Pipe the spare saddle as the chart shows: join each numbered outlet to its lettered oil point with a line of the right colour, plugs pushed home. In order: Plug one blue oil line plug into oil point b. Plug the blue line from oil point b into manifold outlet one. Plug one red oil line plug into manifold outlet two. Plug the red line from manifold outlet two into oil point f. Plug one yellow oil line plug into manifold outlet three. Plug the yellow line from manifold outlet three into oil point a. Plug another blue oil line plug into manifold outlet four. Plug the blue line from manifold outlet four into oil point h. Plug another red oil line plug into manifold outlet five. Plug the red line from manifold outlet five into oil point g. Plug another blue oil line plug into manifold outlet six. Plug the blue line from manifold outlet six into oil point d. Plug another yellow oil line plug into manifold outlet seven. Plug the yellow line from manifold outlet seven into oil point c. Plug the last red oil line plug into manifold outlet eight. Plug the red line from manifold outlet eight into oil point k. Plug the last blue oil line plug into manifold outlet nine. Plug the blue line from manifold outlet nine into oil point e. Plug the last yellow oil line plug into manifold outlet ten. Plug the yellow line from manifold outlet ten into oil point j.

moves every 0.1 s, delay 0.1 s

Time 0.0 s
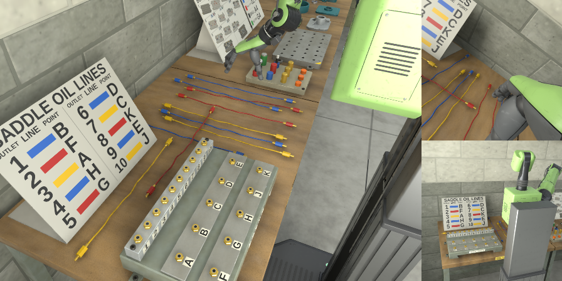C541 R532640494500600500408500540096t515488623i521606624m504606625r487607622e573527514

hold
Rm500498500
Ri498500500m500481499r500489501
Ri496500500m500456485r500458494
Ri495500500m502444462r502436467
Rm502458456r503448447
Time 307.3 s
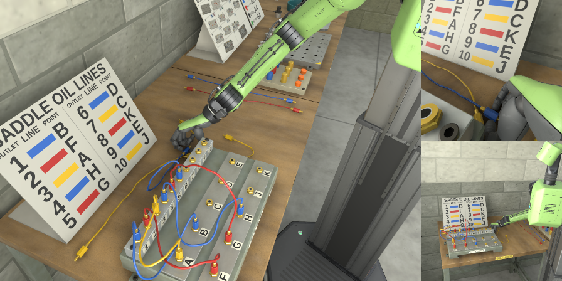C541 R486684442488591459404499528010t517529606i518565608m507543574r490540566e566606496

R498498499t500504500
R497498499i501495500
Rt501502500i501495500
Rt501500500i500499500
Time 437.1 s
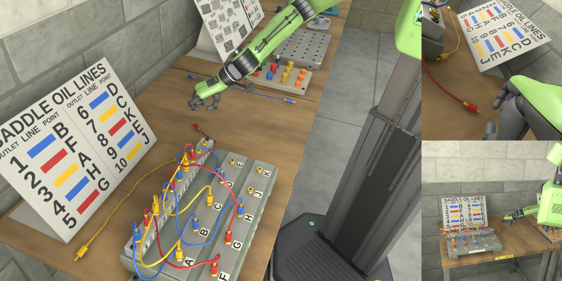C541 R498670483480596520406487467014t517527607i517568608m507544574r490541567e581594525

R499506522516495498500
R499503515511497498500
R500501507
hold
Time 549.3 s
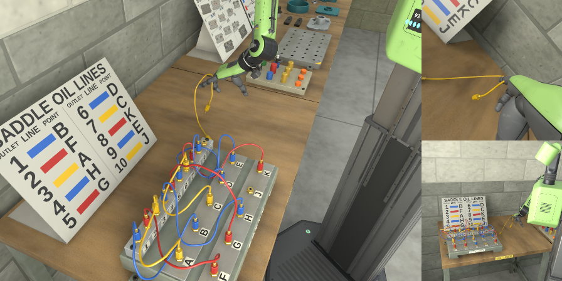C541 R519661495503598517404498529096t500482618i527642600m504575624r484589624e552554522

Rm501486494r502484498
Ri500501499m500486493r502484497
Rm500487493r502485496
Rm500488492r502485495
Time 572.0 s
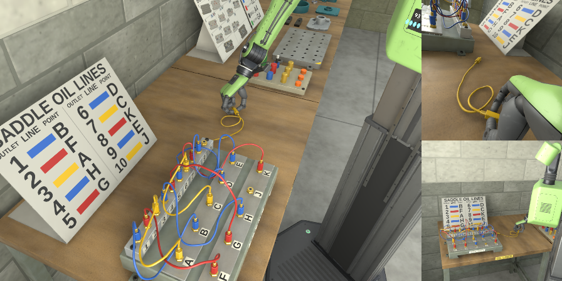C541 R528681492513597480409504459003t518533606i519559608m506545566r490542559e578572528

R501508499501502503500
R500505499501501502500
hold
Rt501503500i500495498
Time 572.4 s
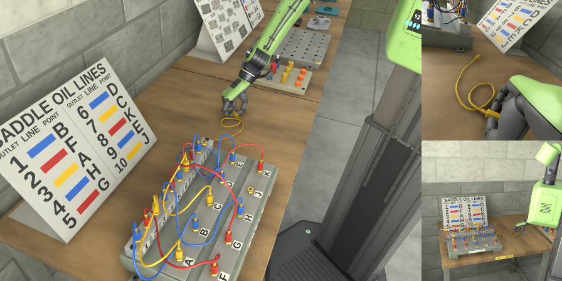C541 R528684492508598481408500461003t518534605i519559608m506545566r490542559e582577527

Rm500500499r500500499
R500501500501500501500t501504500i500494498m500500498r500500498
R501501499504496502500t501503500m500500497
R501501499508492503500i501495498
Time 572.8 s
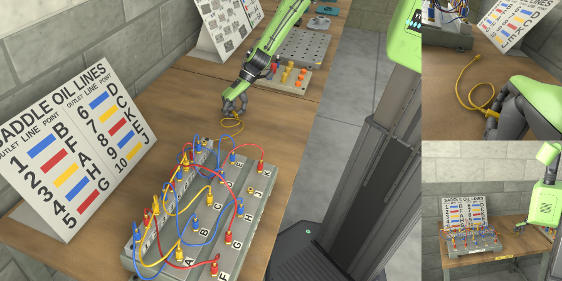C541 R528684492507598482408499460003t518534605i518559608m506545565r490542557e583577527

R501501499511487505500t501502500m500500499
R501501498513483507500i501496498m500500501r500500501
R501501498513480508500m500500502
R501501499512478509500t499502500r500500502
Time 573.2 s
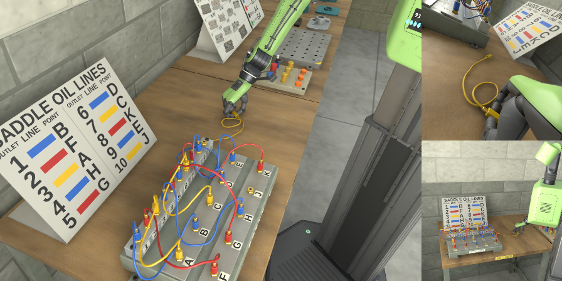C541 R527684492500600499418500442003t519534606i518558607m506545564r490542557e582576527

R501500500511477510500m500500502
R502500500509477510500i500498500r500499501
R502501500508477510500r500499501
R502501500508476511500m500499501
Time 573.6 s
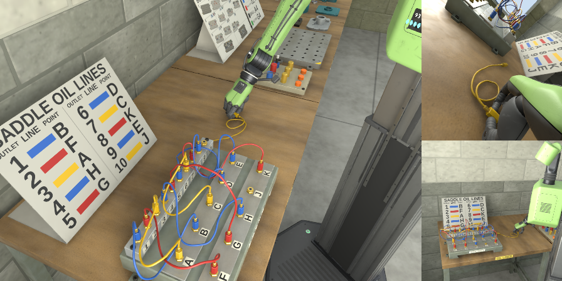C541 R527684492484598511442499419003t518534606i518558607m506544566r490542559e582576527

R502501500507476512500r500500501
R502501501506477513500m500500501
R502501502505478515500
R502501502504478516500m500500501
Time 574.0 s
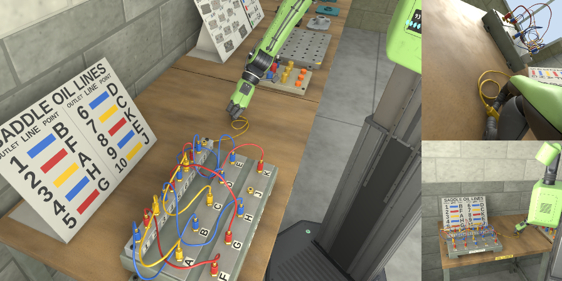C541 R526683491462592510473499404002t518534605i518559607m506544567r490542560e583577527

R502502503503479517500
R502502502502480518500
R502502502501483519500
R502502503500487520500
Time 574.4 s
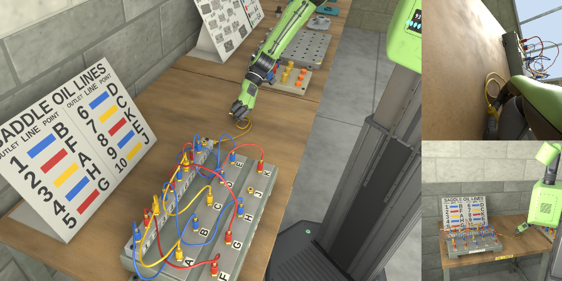C541 R526683491439579498503499400002t518534605i518559607m507544568r490542560e588581526

R501502503499490518500
R501502503499493514500
R500502502500496508500
hold
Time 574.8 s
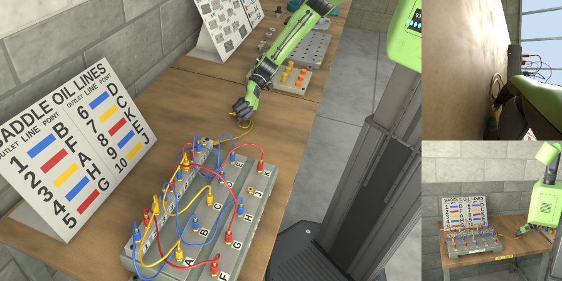C541 R526682491423563487516499401002t517534606i518559607m507544568r490542560e593587523

hold
Rt501503499i501495499r500500501
R501500502500499500500t501509496i502490495
R504490505498494498500t502516492i503484491m500500499r500500499
R506477506495489497500t503519489i504481488m500501498r500501497
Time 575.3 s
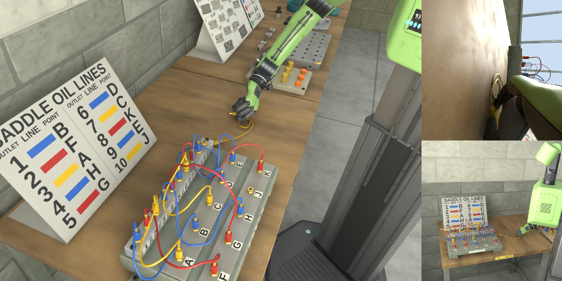C541 R526682491423562486518499402002t517534606i519558607m507544568r490542561e593588523

R495464501490485497500t502515492i503485491m500500497
R481455497487483497500m500500497r500501497
R471450498486483496500t502517491i504483490m500500497
R466447501487484496500t502519489i504481488m500501498
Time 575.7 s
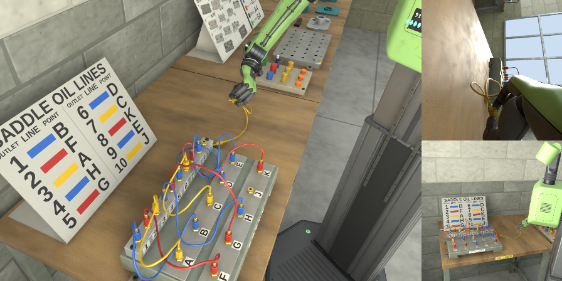C541 R523666490432562460539484409001t518535605i518558608m507544565r490543557e583578527

R466444502489484496500
R468442501491484495500
R469442501493485495500
R470441501495487495500
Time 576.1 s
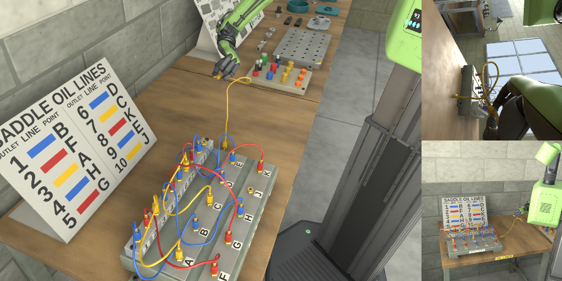C541 R509642490449559437557468424001t518535606i519558608m507545563r490543556e565568525

R471441501497487494500
R473439501499488493500
R475439500501489493500
R476438500503491494500
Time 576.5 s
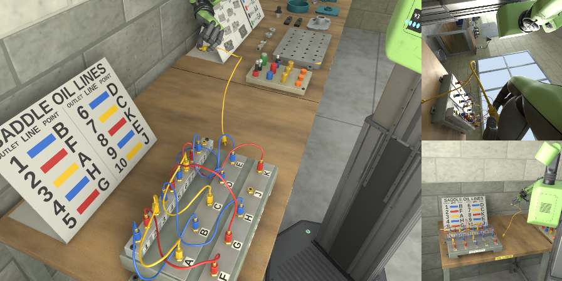C541 R498617491467561428566460436001t518535606i519558608m507545563r490543556e551558521

R477437499505493494500
R478437498507494494500
R478438495508497494500
R480442490509499495500
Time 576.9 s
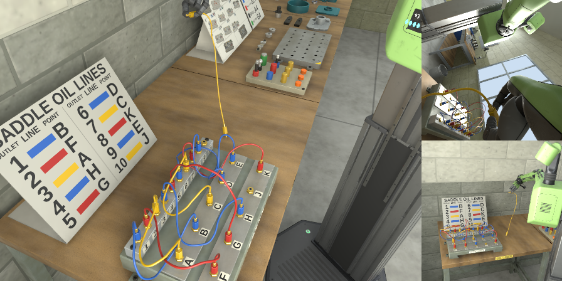C541 R488591491481570431569459440001t518535606i519558608m507545563r490543556e542544515

R486461477505500495500
R496485464499501493500t502518490i504482489r500500499
R508510457495502487500i504482488
R519529456494504481500t502519489i504481487
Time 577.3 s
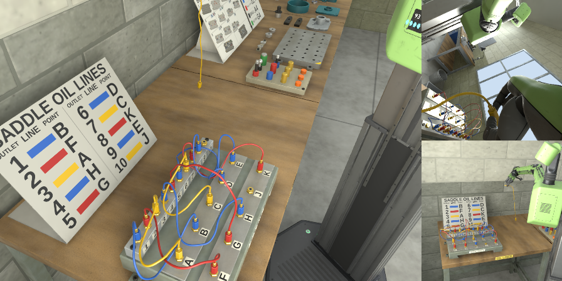C541 R484578479488575435564456437001t518535606i518558608m507545563r490543556e538534512

R522539456494507478500
R520541457496511477500
R516541458498515477500
R512541461499518477500
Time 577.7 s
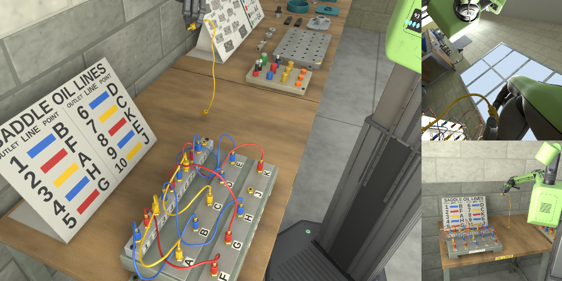C541 R494594461504572431538435435001t518535606i519558608m507545563r490543555e542544516

R507539465500521479500
R503538469500522480500
R501537473500523481500
R500536476500523482500
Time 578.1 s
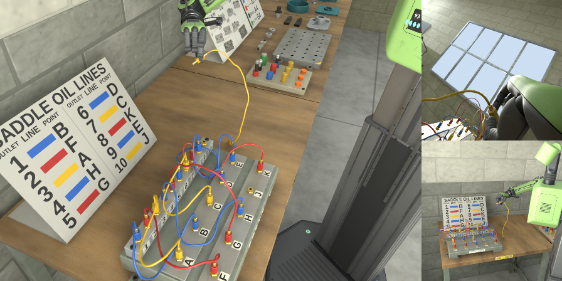C541 R496610447505570429497429429001t518535606i519558608m507545563r490543555e549558520

R500534479500524482500
R500533481499524482500
R500531482498524482500
R499530484498523482500
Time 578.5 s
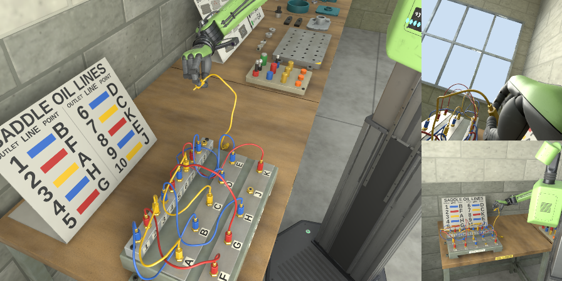C541 R496623438500569428455435438001t518535606i519558608m507545563r490543555e557570521

R499528486498523482500
R500526488498523483500
R501523489498524483500
R503521490497524483500
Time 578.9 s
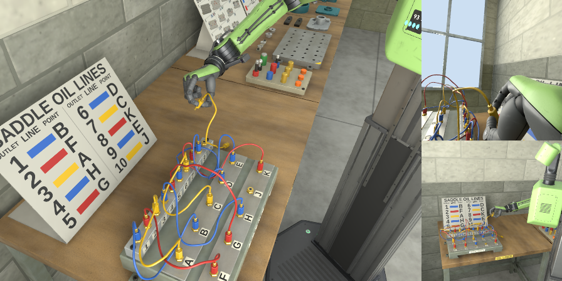C541 R496635433493568427422450462001t518535606i519558608m507545563r490543555e566583520

R503520492497523484500
R504520494497523484500
R504520495497523483500
R504518495496523483500
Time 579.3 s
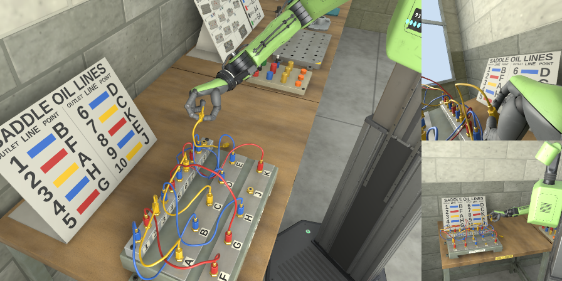C541 R497644429484567427404471494001t518535606i519558608m507545563r490543555e577596515

R504515496496521484500
R505513496497519486500t502517490i504482488
R505510496498515488500t502516492i503484490m500500499
R505507497498512491500t501511495i502488493m500501499r500501499
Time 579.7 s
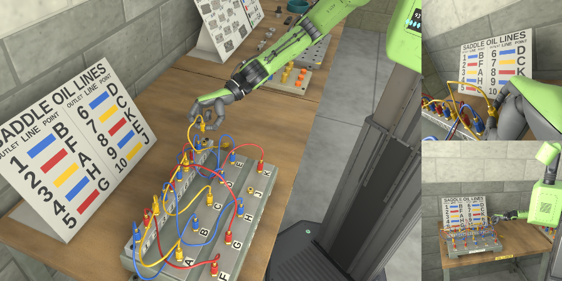C541 R499650428478567429403494524001t518535606i518558608m507545563r490543555e585606507

R503504499499506495500t501509496i502490494
hold
Rr500500501
hold
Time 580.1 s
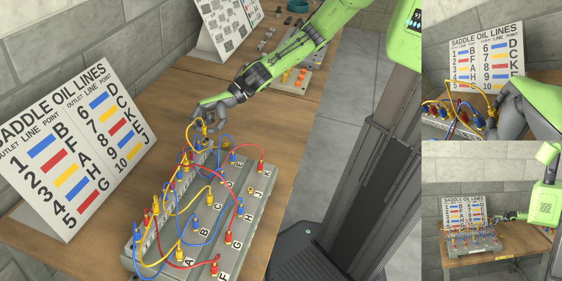C541 R500652427477568430405500532002t518535606i518558608m507546562r490544555e587610504

R500500499
R498501498497495504500
R498501497495491508500
R499502498494489510500t501510495i502489494m500499501
R500502499494489510500t501509496i502490495
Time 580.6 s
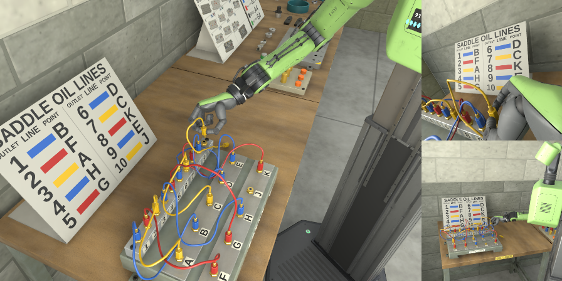C541 R499652426478564426403496526002t518535606i518558608m507546562r490544556e587609504

R501503499496494506500
R501505499i502490494
R500506499
R500505500
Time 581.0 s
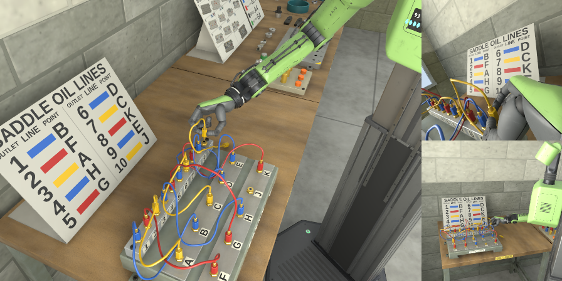C541 R500653426479557421402488517002t518534606i518558608m507545563r490544556e588609504

R500505500500501500500
R500506500
R500506499
R500506500501501500500
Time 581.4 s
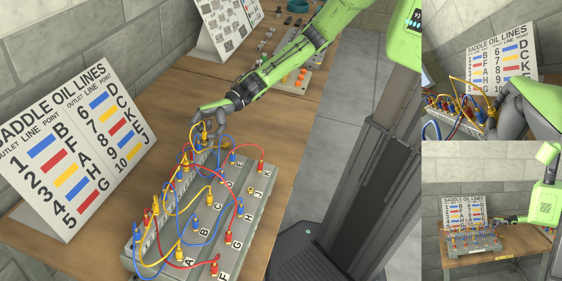C541 R499655426478557421402488518002t518534606i518558608m507545563r490544556e589611503

R500505500505502499500t501510495i502489494
R500504501510503498500t501512494i503488493
R500503501512503497500t501514493i503486492
R500501500512503497500t501516491i502484490
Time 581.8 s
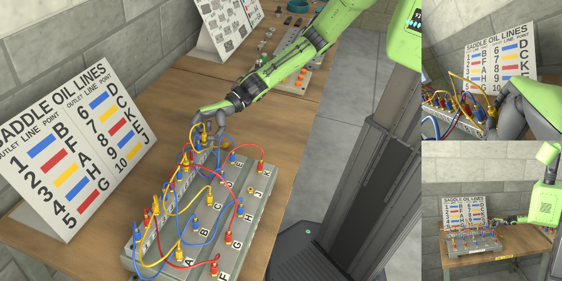C541 R499657426477563425403487519002t519534606i520557608m507545563r490544556e590612501

R500500500512502497500t500519490i498484489
R500501501512502497500t502520488i503481487
R501504502508501498500
R502506503
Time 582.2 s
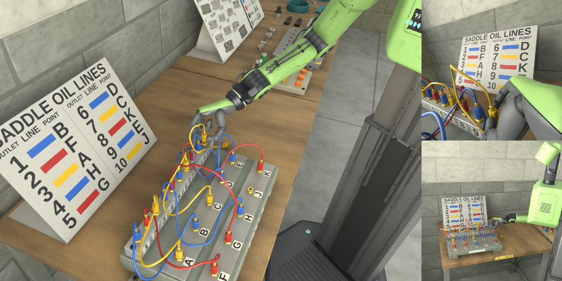C541 R499657426478575438403488520001t518534606i519557608m507545563r490544556e589613499

R502506504i504481487
hold
hold
hold
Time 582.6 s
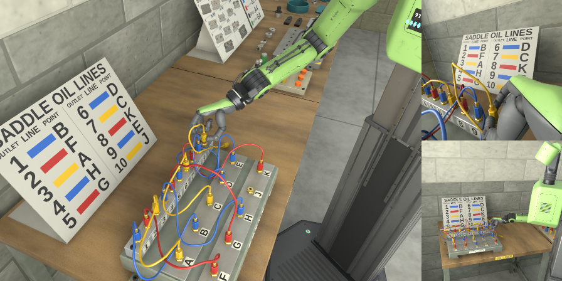C541 R499657426478577440403487520001t520535606i519558608m507545563r490544556e589614499

hold
R501503503495499501500t500520488i504480486
R500500504490497502500t500521487
R500501504492498502500
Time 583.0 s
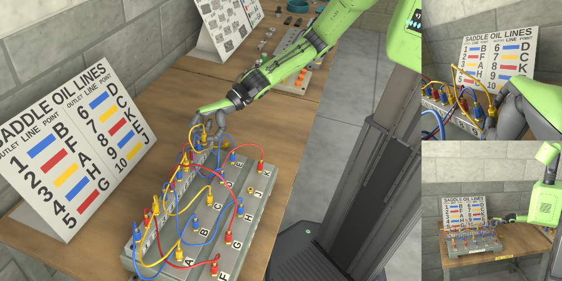C541 R499657426477573436403487519001t520535606i519558608m507545563r490544556e589613500

R501503503
R501504502
R501506502
R502508503
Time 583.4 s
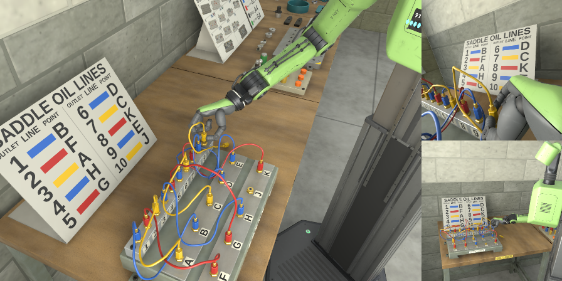C541 R499657426477570432403486518001t520535606i518558608m507545563r490544556e589612501

R502510504
R502512504
R502513505
R502514505
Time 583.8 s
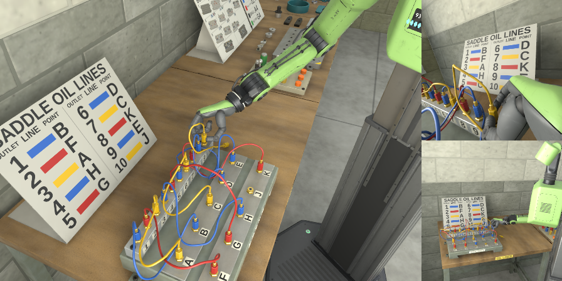C541 R499659426477569432403486518001t520536606i518558608m507545563r490544556e590613500

R503513505
R503513505
R502512505
R501508504
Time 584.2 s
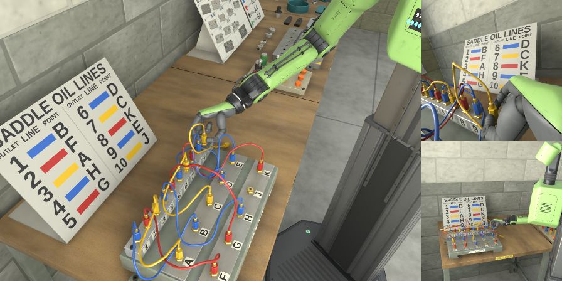C541 R500659426477569431403485518000t521537605i518559608m507545563r490544556e590613500

R500505503
R499502502
R499501502
R500504503
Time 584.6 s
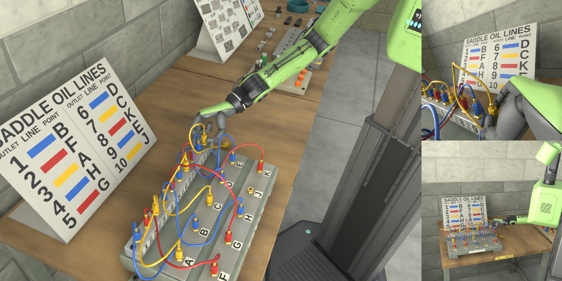C541 R500659426477570432403486518000t521536605i518558609m507545563r490544556e590613500

R501508503
R501511504
hold
R501509504
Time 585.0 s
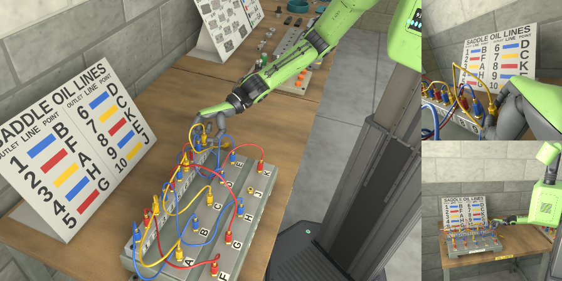C541 R500659426477569431403485518000t521536605i518559608m507545563r490544556e590613499

R500506503
R500505503
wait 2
Rt499510495i502488494
Rt500499500i500499500
Rt500498500i500501500
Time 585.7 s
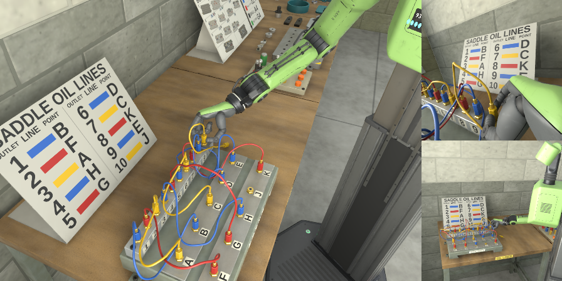C541 R499659426477569432403486518000t521536605i518558608m507545563r490544556e590613499

Rt500497501i500503500
Rt499497500i499504499
Rt498492500i499509499m500499503r500499502
Rt496492501i499507500m500500506r500499505
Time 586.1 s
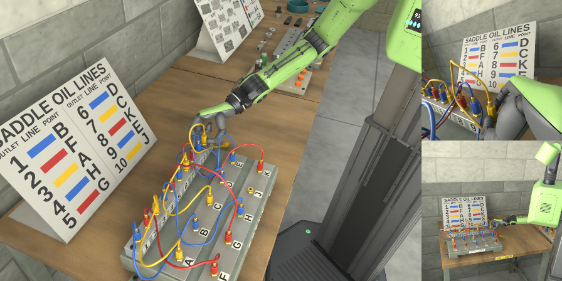C541 R499661427477570432403487519005t522533605i518561608m507545563r490544556e590613499

Rt497495501m500500506r500499505
Rm500500506r500499505
Rt499501500m500499505r500499505
R501494504m500499504r500499504
